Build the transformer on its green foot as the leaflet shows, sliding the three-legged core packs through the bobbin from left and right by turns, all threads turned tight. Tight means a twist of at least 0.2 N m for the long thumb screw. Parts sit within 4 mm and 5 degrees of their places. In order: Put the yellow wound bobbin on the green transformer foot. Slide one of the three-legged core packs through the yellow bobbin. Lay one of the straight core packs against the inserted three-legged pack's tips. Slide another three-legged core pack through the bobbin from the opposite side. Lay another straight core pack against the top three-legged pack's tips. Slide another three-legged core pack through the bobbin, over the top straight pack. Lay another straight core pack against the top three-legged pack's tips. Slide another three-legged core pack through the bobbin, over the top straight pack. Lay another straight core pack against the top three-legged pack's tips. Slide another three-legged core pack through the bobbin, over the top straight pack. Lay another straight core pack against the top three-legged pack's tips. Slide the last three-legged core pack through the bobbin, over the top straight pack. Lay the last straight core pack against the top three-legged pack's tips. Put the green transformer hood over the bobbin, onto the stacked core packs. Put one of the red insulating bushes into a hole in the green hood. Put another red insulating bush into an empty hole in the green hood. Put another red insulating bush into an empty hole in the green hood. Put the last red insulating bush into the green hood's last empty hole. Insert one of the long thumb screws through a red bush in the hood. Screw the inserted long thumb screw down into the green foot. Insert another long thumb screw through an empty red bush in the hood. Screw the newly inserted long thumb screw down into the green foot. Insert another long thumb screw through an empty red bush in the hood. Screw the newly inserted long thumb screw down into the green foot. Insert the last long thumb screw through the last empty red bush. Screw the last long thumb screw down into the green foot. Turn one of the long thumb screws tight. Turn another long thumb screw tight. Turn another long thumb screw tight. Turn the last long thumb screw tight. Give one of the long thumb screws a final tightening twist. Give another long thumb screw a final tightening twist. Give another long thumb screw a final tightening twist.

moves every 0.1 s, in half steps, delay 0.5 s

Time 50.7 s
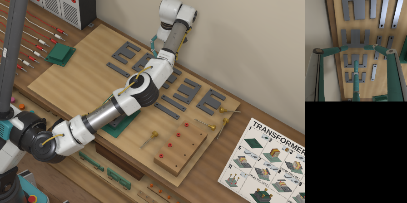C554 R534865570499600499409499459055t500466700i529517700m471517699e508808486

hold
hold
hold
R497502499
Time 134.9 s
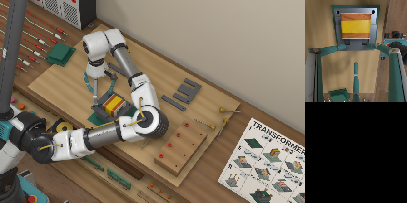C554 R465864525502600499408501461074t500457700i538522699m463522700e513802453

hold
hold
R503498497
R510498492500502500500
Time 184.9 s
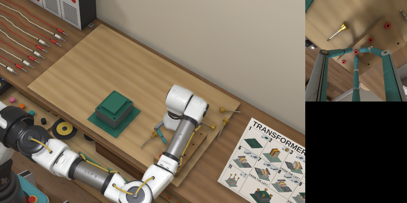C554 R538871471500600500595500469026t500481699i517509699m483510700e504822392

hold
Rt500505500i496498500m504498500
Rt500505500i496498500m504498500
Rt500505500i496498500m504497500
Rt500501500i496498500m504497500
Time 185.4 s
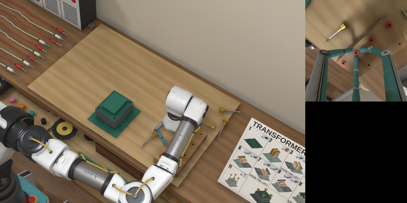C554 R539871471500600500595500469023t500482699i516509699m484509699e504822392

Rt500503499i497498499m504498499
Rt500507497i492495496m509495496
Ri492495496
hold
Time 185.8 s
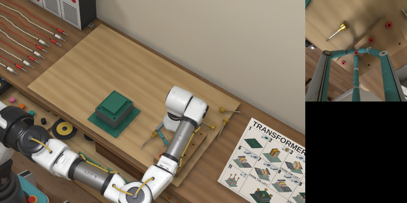C554 R539871471500600500595500469013t500488700i511507699m488507700e504822392

R496494501t500504499i494497498m506496498
R496488501t500505498i493496497m507495497
R498484501t500506498i491495497m509495497
R497484499t500507498i490494496m510494496
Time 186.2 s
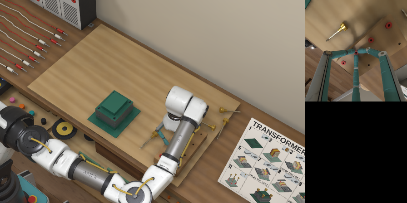C554 R539871471500600500595500469007t500491699i508505698m491506699e504822392

Rm511494496
R496494499
hold
hold
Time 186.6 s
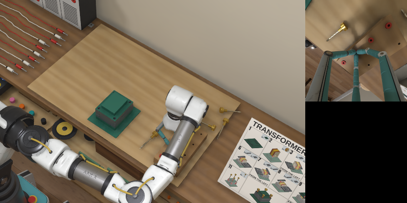C554 R539870471500600500595500469003t500493698i507504698m492504698e504821392

R494486502i491495496m509495496
R489476504t500506498i492495497m508495497
R465470514497502499500t500505498i493496497m507496497
R437470527
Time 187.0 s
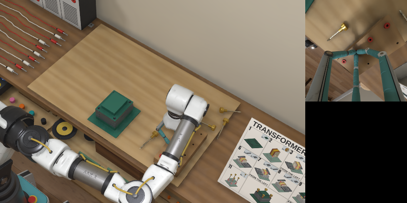C554 R538869471500600500595500469003t500493698i507504698m492504698e504821392

R410470540t500504498
R396472547500502500500t500504499i494496498m506496498e511486520
R387474548501504502500e512484523
R384476549501504502500e516480528
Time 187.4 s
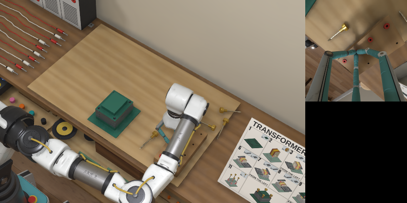C554 R538867472500600501595500469003t500493698i507504698m492504698e504821393

R384478549e516478537
R386478551500504500500i495497498
R386474549m506497498
R386476549501504502500
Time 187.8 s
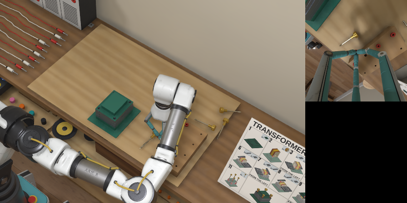C554 R523862478501600499595499468003t500493698i507504698m492504698e506818397

R395484546
R410494539
R439506525
R466514513
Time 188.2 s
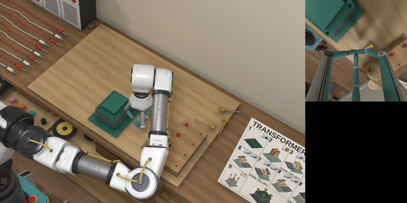C554 R503859487501600499594499465003t500493698i507504698m492504699e509814405

R487514504500502500500
hold
R497500499500500500500
hold
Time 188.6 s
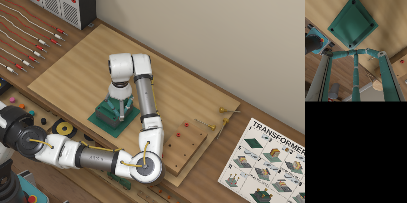C554 R486857495501600499593499464003t500493698i507504698m492504699e512810415

hold
R498502501
R498508501
R497510499502500499500
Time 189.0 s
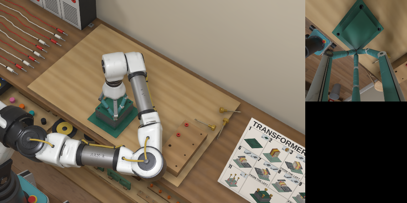C554 R484859496500600499593499463003t500493698i507504698m492504699e513810416

R499510498
R497508499
R497506499t500503499
Rt500500499i498499499m502499498
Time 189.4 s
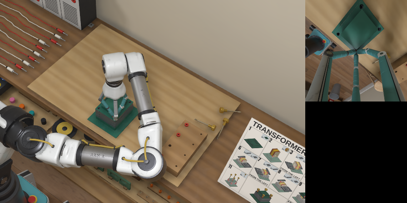C554 R484859496500600499593500464003t500493698i507504698m492504699e513811416

Rt500494501i504502501m496502500
Rt500489501i508505501m492505501
Rt500489502i510506502
Rm495503501
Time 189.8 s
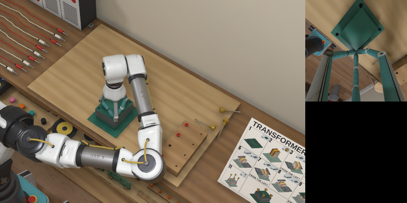C554 R484861496500600500593500464003t500493698i507504698m492504699e512812415

Rt500499500i502501500
hold
hold
R498484501t500499500i501500500m499501500e498492494
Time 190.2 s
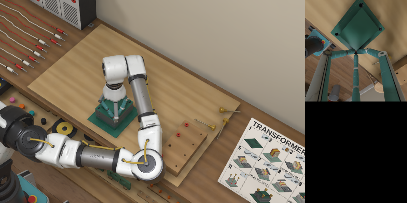C554 R484862495500600500593500464017t500484699i512507699m487507699e512812415

R499472498
R513458487
R531458473500498500500
R559474451
R581492433500498500500
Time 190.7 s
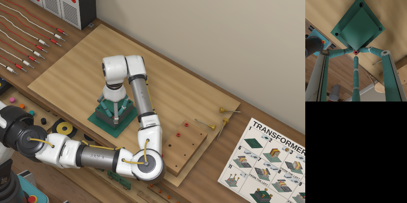C554 R484861495500600500593500464024t500481699i516509699m484509700e512811415

R594506420500498500500
R597512419500496500500
R597514417
R597512419497496499500
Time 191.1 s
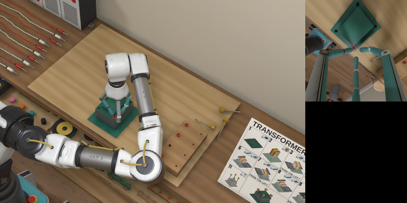C554 R489855492500600500594500465026t500481700i517509699m483510700e511811410

R597512417497496499500
R596514422
R587518427499496498500
R572524438
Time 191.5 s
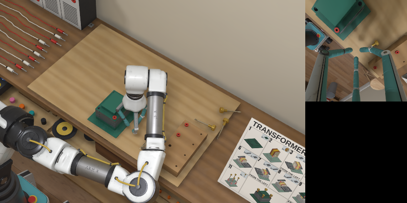C554 R506857478499600501594501466026t500481700i517509699m483510700e505818395

R547530459
R523530480
R506520494
hold
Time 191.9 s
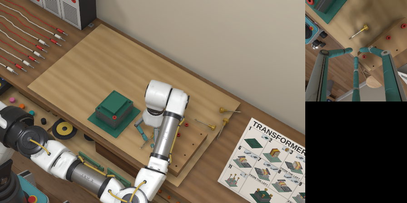C554 R523860464499600500595501468026t500481700i517509699m483510700e500823386

hold
hold
R496502499
R496508501
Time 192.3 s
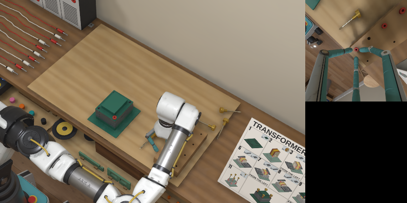C554 R530865459499600500595501469026t500481700i517509699m483510700e497824382

R496518501
R496524501
R496524499
R496518499
hold
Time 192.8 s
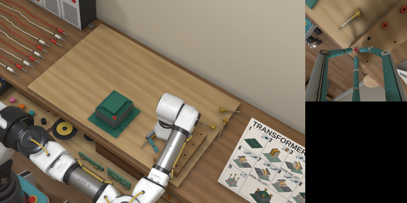C554 R530866459500600500595500469026t500481700i517509699m483510700e497824382

R498502501
hold
Rt500503500i498499500m502498500
Rt500505500i496498500m504497500
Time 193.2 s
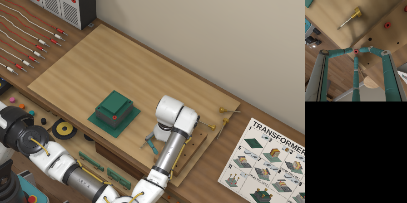C554 R530870459500600500595500469026t500481700i517509699m483510700e496825381

Rt500505500i496498500
Rt500505500i496498500m504498500
Rt500505500i496498500m504498500
Rt500505500i496498500m504498500
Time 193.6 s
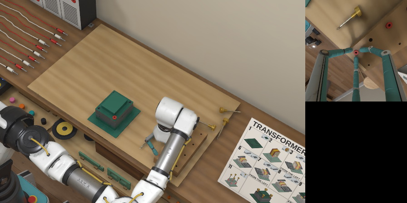C554 R530871459500600500595500469025t500481699i516509699m484510699e496825381

Rt500500499i499500500m504498500
Rt500504498i495497498m505497498
Rt500507497i491494496m509495496
hold
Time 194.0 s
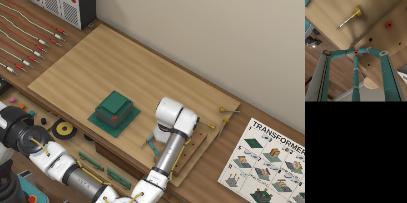C554 R530871459500600500595500469013t500488700i512507699m488507700e496825381

Rm507496497
R497494499t500504499i494497498m506497498
R497488499t500505498i492496497m507496497
R496484501t500506498i491495497m509495497
R496484501t500507498i490494496m510494496
hold
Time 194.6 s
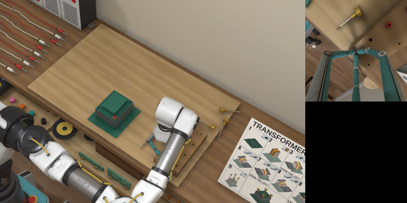C554 R530871459500600500595500469003t500493698i507504698m493504698e496825381

hold
hold
R494484502
R487472506499498498500t500506498i492495497m508495497
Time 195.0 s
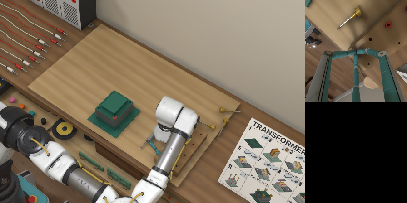C554 R530870459500600500595500469003t500493698i507504698m493504698e496825381

R464458525499492498500t500505498i493496497m507496497
R437450546500486500500
R416448564500482500500i494496497m506497497
R403452575500480500500t500504499
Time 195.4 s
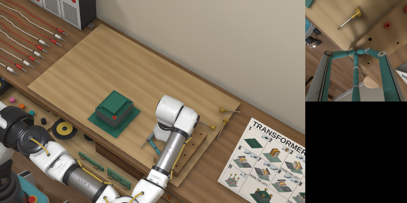C554 R530869459500600500595500469003t500493698i507504698m493504698e497825381

R398460578500478500500i495497498m506497498e535472556
R392470580500478500500
R390480581501478502500
R388492582501478502500t500503499m505497498
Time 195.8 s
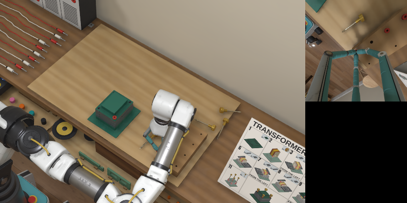C554 R523862464500600500597500474003t500493698i507504698m493504698e500822386

R391496583501476502500
R391496583500476500500
R391494583500476500500e523444594
R391496583501478502500e515438596
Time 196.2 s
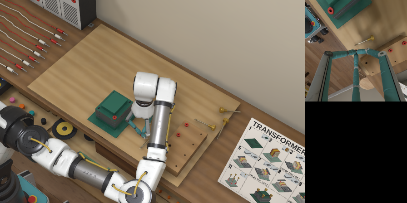C554 R506856477501600500599499487003t500493698i507504698m493504698e507817398

R397498577501480502500e510444592
R408504566501480502500
R437514546
R464520525503492501500
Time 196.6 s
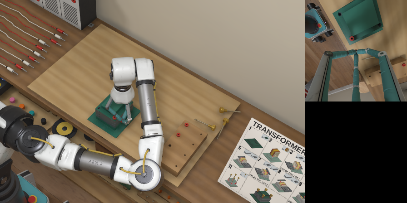C554 R487855492501600500600499501003t500493698i507504698m493504698e513812416

R485516507
R494508502
hold
hold
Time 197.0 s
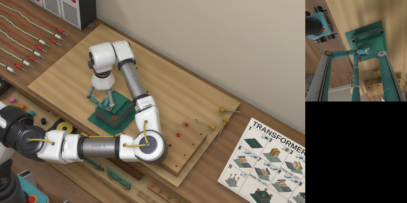C554 R470856505501600499599499513003t500493698i507504698m493504698e514803433

R497498499
hold
hold
hold
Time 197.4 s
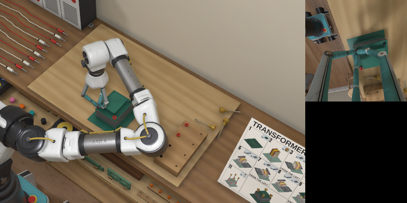C554 R468859507500600500599500515003t500493698i507504698m493504698e514804434

R497500499
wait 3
R498502501
R498506501
R498510501
R498510501
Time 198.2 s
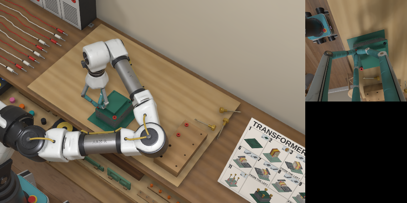C554 R468859507500600500599500516003t500493698i507504698m493504698e514804434

R498508501
R498506501
Rt500500499i498499499m502499499
Rt500494501i504502501m496502501
Rt500490501i508505501m492505501
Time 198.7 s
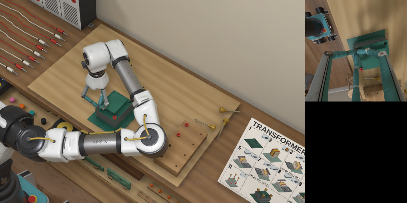C554 R468860507500600500599500516003t500493698i507504698m493504698e515805434

Rt500489502i509506502m491505502
Rm494504501
Rt500498500i502501500m498501500
hold
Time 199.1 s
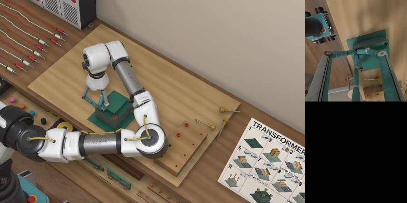C554 R468861507500600500599500515003t500492698i507504698m493504698e515805434

Rt500501500
hold
hold
hold
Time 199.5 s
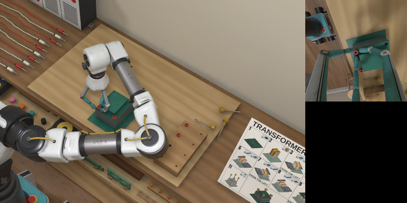C554 R468862507500600500599500516024t500482699i516509699m484509699e515805434

R496484499t500499500i501500500m499500500
R499470498
R517456494
R542454486
R576466475
R602484466497498499500e494520424
R618496463
R624500461499498498500
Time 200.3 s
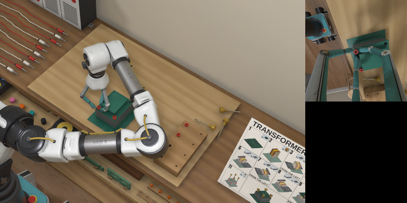C554 R468859507500600501599500516025t500481700i517509699m483509699e514804433

R624500461500498500500
R624502461
R624502461499498498500
R621502460499496498500
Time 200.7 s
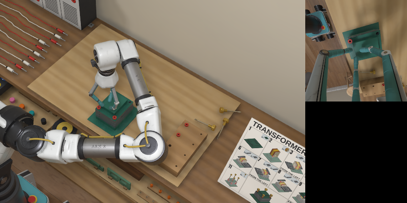C554 R482854503500600500599500516025t500481700i517509699m483509699e513807422

R621504460
R621508459
R622514461499498496500e496504480
R620518462
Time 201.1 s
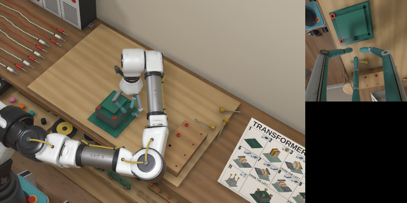C554 R504855496499600500599501517025t500481700i517509699m483509699e512812412

R609524466
R591532470499498498500
R561536480
R530532490
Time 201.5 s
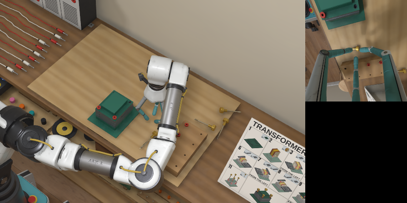C554 R526856489499600500598501519025t500481700i517509699m483509699e510814407

R509520497
hold
hold
hold
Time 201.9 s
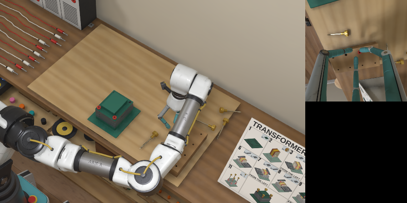C554 R545861483499600499598501520025t500481700i517509699m483509699e510815406

hold
R496496499
hold
R494496500
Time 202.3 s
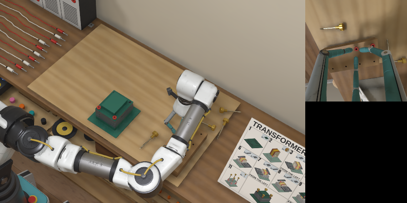C554 R548865483500600499598500520025t500481700i517509699m483509699e510816405

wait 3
R498502501
R498508501502498499500
R498520501
R498526501
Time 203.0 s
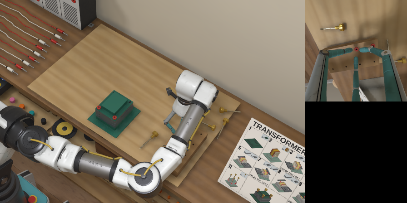C554 R547865483500600499598500520025t500481700i517509699m483509699e510816405

R496526501
R497520503
R496510501
hold
hold
